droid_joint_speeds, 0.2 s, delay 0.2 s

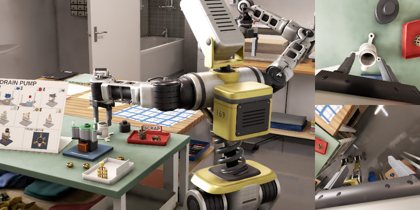R joints 145 63 -112 95 -63 115 -146, 370 -350 359, 0 0 -100, 0 -100 0, 110. L joints 84 26 -85 51 -96 89 -41, 594 231 73, 0 0 -100, -92 -40 0, 66. Torso joints 445. Base. Camera -1224 960 704, 84 -46 -27, -48 -88 0

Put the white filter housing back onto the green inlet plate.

[0.00, 0.00, 0.00, 0.00, 0.00, 0.00, 0.00, 0.00, 0.00, 0.00, 0.00, -0.01, 0.00, 0.00, -0.01, 0.77, 0.000, 0.000, 0.000, 0.00]
